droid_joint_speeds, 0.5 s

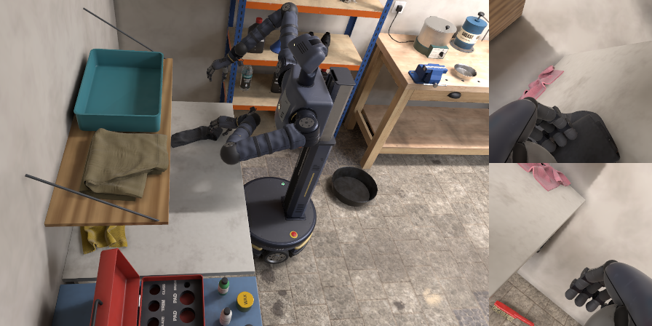R joints 14 121 -48 127 52 -10 55, 395 -441 895, 9 1 -100, 99 10 9, 55, tips 15 12 124, 21 82 125, 4 82 125, -13 82 122, -27 84 109. L joints 75 12 -109 127 9 -91 100, 398 -77 838, 32 -13 -94, -87 36 -34, 46, tips 15 -17 124, 21 -77 125, 4 -78 125, -13 -78 122, -27 -80 110. Torso joints 629. Base. Camera 598 1382 2204, -17 -66 -73, -99 10 13

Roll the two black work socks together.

[0.00, 0.00, 0.00, 0.00, 0.00, 0.00, 0.00, 0.43, 0.000, 0.000, 0.000, 0.000, 0.000, 0.000, 0.000, 0.000, 0.000, 0.000, 0.000, 0.000, 0.000, 0.000, 0.000, -0.04, 0.00, -0.03, -0.06, -0.06, 0.05, 0.01, 0.52, 0.000, 0.000, 0.000, 0.000, 0.000, 0.000, 0.000, 0.000, 0.000, 0.000, 0.000, 0.000, 0.000, 0.000, 0.000, 0.000, 0.000, 0.000, 0.000]
